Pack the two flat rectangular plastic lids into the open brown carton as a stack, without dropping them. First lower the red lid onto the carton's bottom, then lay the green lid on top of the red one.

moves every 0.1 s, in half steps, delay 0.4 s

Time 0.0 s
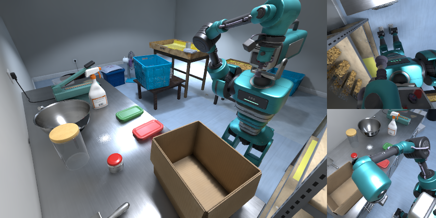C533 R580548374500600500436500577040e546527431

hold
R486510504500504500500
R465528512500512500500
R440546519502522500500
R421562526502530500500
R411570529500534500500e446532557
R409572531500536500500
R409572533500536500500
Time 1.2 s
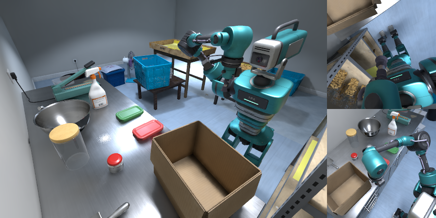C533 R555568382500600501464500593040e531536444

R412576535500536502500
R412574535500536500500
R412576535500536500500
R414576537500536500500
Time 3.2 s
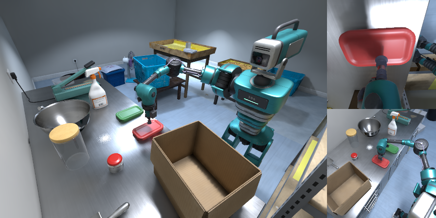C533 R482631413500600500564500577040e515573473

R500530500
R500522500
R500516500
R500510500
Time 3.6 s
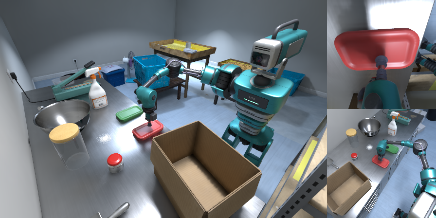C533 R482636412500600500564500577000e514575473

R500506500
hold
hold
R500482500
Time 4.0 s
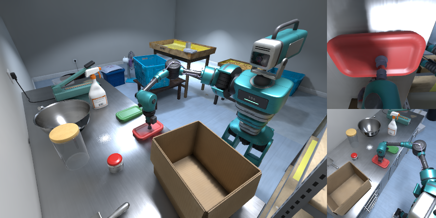C533 R482640412500600500564500577000e514577472

R503454496
R512420480
R522402465500502498500e504454481
R530400448
R537406437500502498500
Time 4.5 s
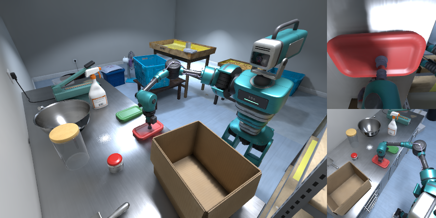C533 R482639412500600500564500577000e514577472

R542412430500504498500
R546416428500506498500
R549420424500506498500
R549424422500504498500
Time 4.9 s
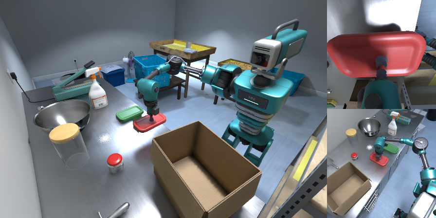C533 R487619405501600500565500576000e515568469

R551428419500504498500
R554434417500506496500e527462420
R558442414501506494500
R560452412503506492500
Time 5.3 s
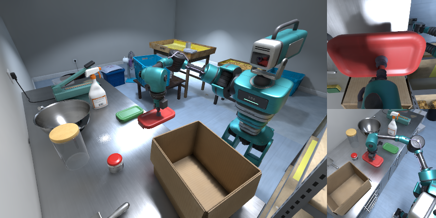C533 R497600389502600500568499574000e516560456

R559472408506506487500
R558488410506506485500
R549506424504504485500
R536518445502504486500
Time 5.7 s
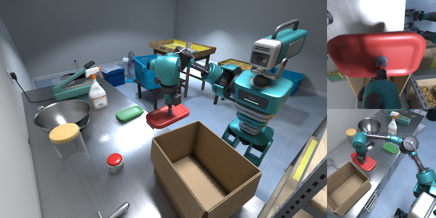C533 R509585371505600500570496571000e522552438

R517514472
R503504492502500498500
R500500500500500500500
hold
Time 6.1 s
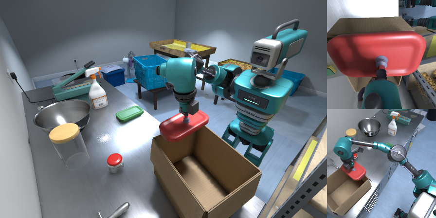C533 R521582352516599504572485568000e531554416

hold
hold
hold
R504524485501500492500
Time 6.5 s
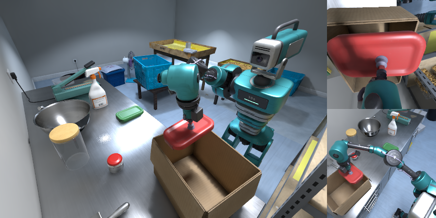C533 R523584348520598505572482567000e533557411

R511548473502502486500
R510564467502502486500
R508568469501502490500
R511572473500502496500
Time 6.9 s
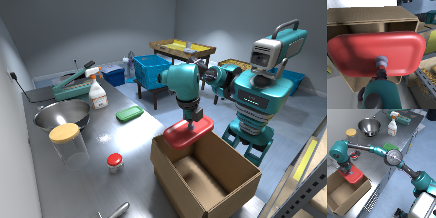C533 R523584348521598505572482567000e533557412

R511572474500502502500
R511570476501502506500
R513570478499502512500
R514570480498502516500
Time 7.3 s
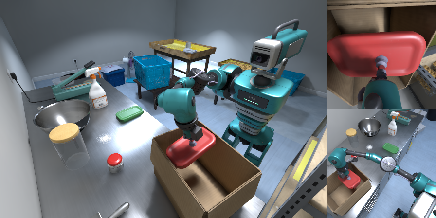C533 R526599341530595506571474565000e535567404

R514568482496500519500
R512568484495500523500
R512568486495500523500e500504498
R509566491494500521500
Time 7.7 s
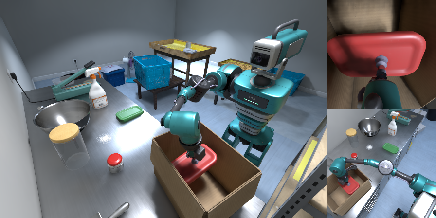C533 R529615336524597506574478564000e536574401

R505558493494500517500
R502544498495500511500
R500528500499500506500
R500514500
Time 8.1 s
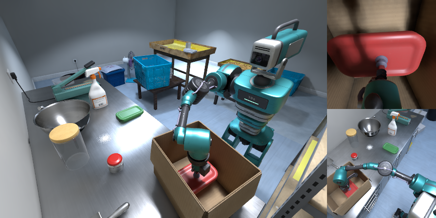C533 R531630333508600503576492565000e535577401

hold
hold
R500502500500500500530
hold
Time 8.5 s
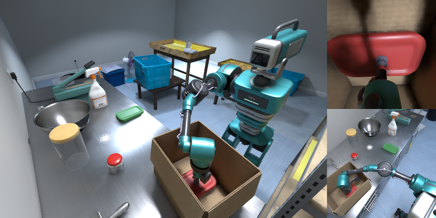C533 R532639332500600500576500565000e535579401

hold
hold
hold
hold
R500486500
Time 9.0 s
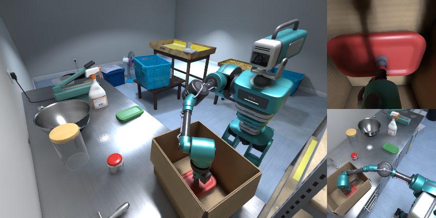C533 R532639332500600500576500565000e535579401

R500462500
R493432507
R482404520500498500500
R470390532500496500500
R461390543500496500500
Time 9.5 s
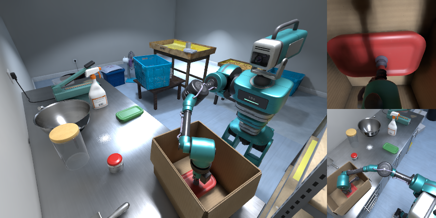C533 R532638332500600500576500565040e535578401

R454396554500496500500
R447404563500494500500
R442418570500494500500
R440438574500496500500e478464567
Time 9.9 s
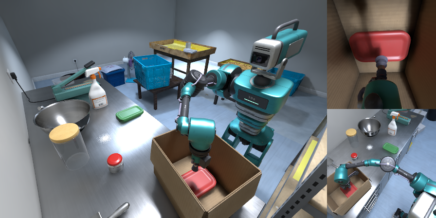C533 R528618336500600500575500566040e533568406

R435462580502496500500
R430486587502496500500
R427510594502496498500
R425524598502496498500
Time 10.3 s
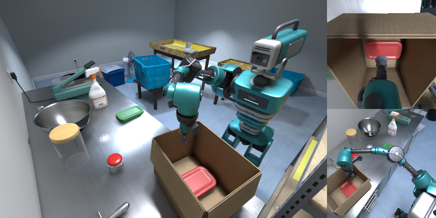C533 R517597350500600499573501569040e527557419

R427534597502496500500
R429540597502496500500
R429542597502496498500e484522570
R429544597e492522565
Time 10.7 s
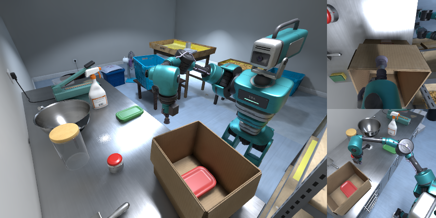C533 R501593369500600499570500571040e521555436

R431546597
R435548597502498500500
R435546597500498500500
R435550599500498498500
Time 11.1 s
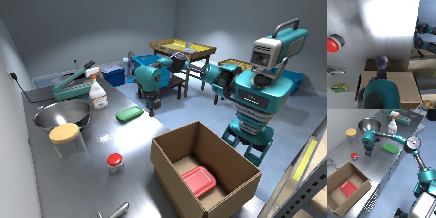C533 R486602390501600500568499573040e516560453

R438550600
R440550600
R441548598500498502500
R443546596500498504500
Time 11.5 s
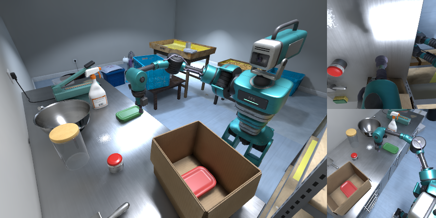C533 R471612412502600500567498574040e515567466

R452542586500500504500
R464534567500500504500
R477520543
R492508517
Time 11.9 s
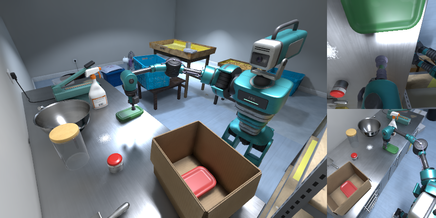C533 R457623434503600500566498575040e514575473

hold
hold
hold
hold
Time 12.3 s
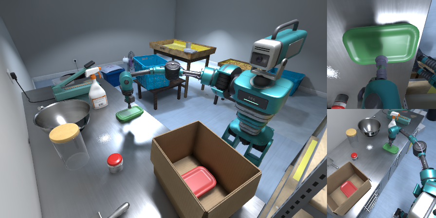C533 R449630449500600500566500575040e514580474

R500512498500498500460
R498524498500494500500
R498530498500492500500
R500532500500494500500
R500526500
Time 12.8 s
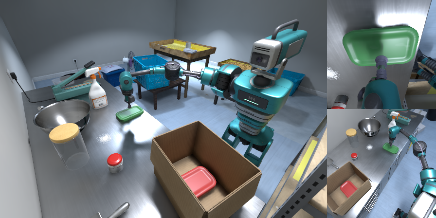C533 R449631450500600500566500575040e514580474

R500520500
R500514500
R500510500
hold
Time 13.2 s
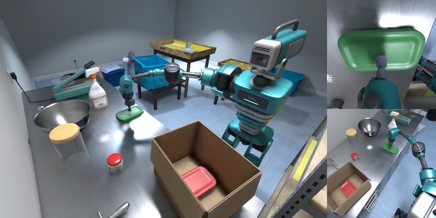C533 R449637449500600500563500578000e514583474

hold
R502476498e502480502
R503448494
R515426474
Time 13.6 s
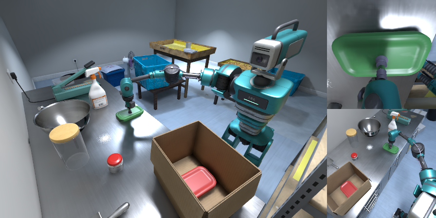C533 R449640449500600500563500578000e514584473

R530416450500500498500
R542416430
R550428417500502498500
R554438411502502498500
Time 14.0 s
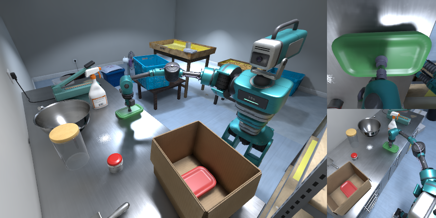C533 R449634449500600500563500578000e514581474

R557442408502502498500
R559446408500502498500
R562448410500502498500
R563450408500502500500
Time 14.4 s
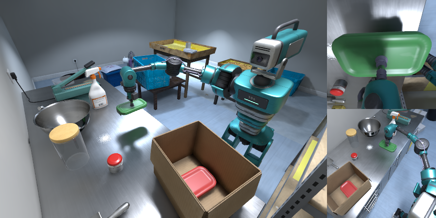C533 R457617434501600500563500578000e515572474

R563452408500504500500e508462451
R566454409500504498500e509460442
R568454409502504498500
R568456409
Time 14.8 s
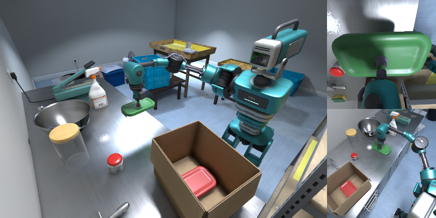C533 R470605414502600501564498577000e515565467

R568456409500504498500
R570460409502504498500
R572462409502504496500
R573468408503506494500
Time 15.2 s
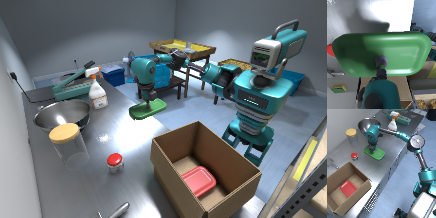C533 R485595394502600502566497575000e517557454

R573476408503506494500e539490409
R573488408503506492500e543500410
R570500413503508490500e544514412
R554516427501508490500
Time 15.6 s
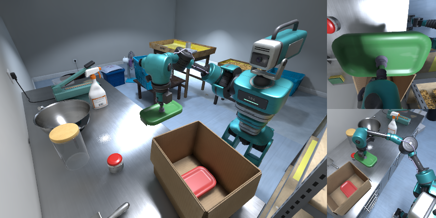C533 R501585374504600503568495573000e522553437

R536524447501504492500
R519518474499502494500
R505506491
hold
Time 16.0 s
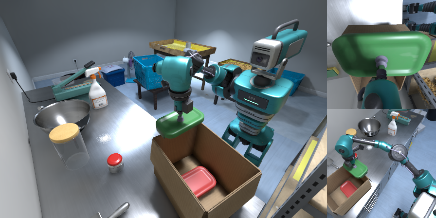C533 R517582354511599506572488569000e531553417

hold
R508522485499502494500
R514546470499502488500
R514558464499502490500
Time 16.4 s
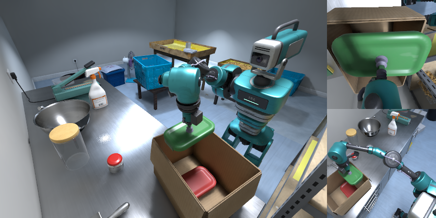C533 R522586346515599505573485567000e534557409

R510562469
R511566473498502502500
R513570472499500506500
R513570474497500510500
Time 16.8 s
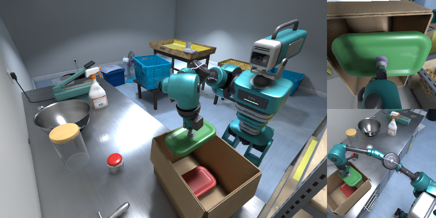C533 R523591343520598505573482566000e535561406

R513570476498500514500
R514570480498500516500
R514572482496500519500
R509568489496500517500
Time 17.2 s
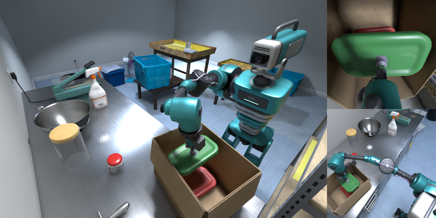C533 R526605337520598504573483566000e537569402

R505558493495500513500
R502544498497500508500
R500532500499500506500
R500516500
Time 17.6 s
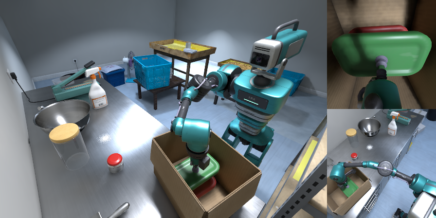C533 R529621332508600502575493566000e537573400

hold
hold
R500502500500500500530
hold
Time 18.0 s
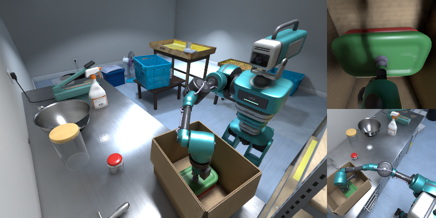C533 R530632331500600500575500566000e536577400

hold
hold
hold
hold
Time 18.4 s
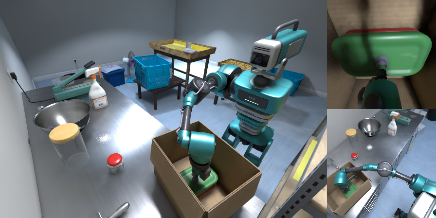C533 R530632331500600500575500566000e536577400

R500488500
R500468500
R502442504500500498500
R505416507502500496500
R508398513503500496500e509444507
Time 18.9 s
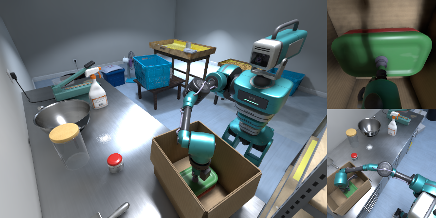C533 R530632331500600500575500566040e536577400

R512392519503500496500
R515390524503498492500
R516392528505498489500
R516394530505500489500
